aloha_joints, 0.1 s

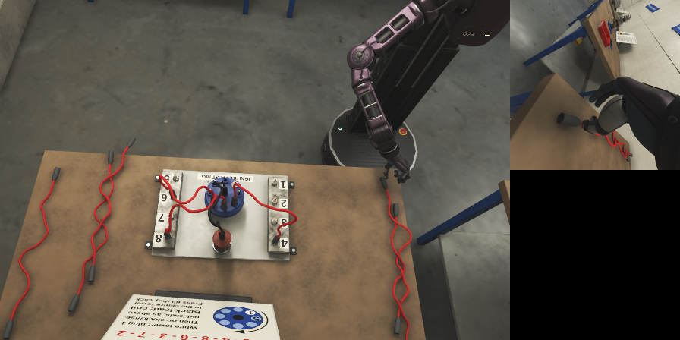R joints 31 50 -46 81 91 -40 -82, 528 -232 875, 42 -4 -91, 24 97 7, 33, tips 12 17 104, 20 62 106, 5 62 105, -8 34 56, -18 33 50. Torso joints 770. Base. Camera 1106 -825 2069, -44 7 -90, -1 100 8
[0.534, 0.868, -0.806, 1.408, 1.581, -0.690, -1.436, 0.41, 0.012, 0.017, 0.104, 0.020, 0.062, 0.106, 0.005, 0.062, 0.105, -0.008, 0.034, 0.056, -0.018, 0.033, 0.050, 0.770, 0.000, 0.000, 0.000]

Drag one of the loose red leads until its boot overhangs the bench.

[0.516, 0.859, -0.793, 1.371, 1.610, -0.683, -1.487, 0.41, 0.012, 0.017, 0.104, 0.020, 0.062, 0.106, 0.005, 0.062, 0.105, -0.008, 0.034, 0.055, -0.018, 0.033, 0.050, 0.770, 0.000, 0.000, 0.000]
